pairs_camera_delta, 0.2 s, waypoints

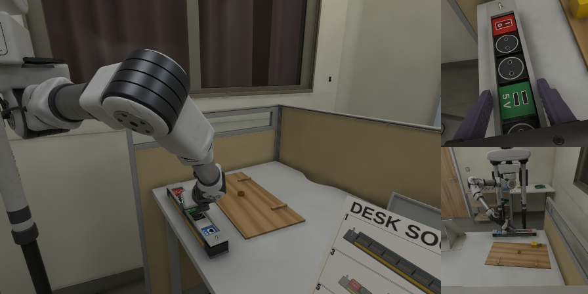R -98 196 814, -35 44 83, 88 -14 45, 57. Base. Camera 480, -1 -96 -29

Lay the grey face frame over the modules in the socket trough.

position x=+0 y=+2 z=+1 rotation rx=+0.1 ry=-0.1 rz=-0.1 grip=-8 | base forward=+0 left=+0 turn_left=+0.0
